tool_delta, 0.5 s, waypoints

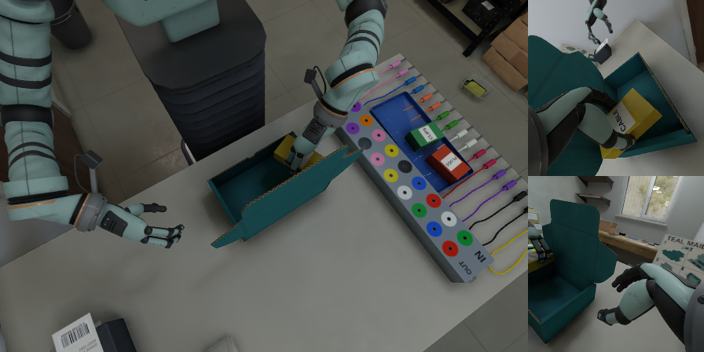R -181 537 109, 52 80 29, 67 -17 -72, 44, tips 13 11 104, 17 67 105, 3 67 105. L 80 582 260, 0 100 0, 61 0 79, 52, tips 13 -8 104, 18 -73 105, 4 -73 105. Base. Camera 697, 0 94 34, 100 0 0

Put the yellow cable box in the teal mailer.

R500500500500500500501t500499500i500500500m500500500 L526434499500500539485t500487499i500508500m500506499 B500500500
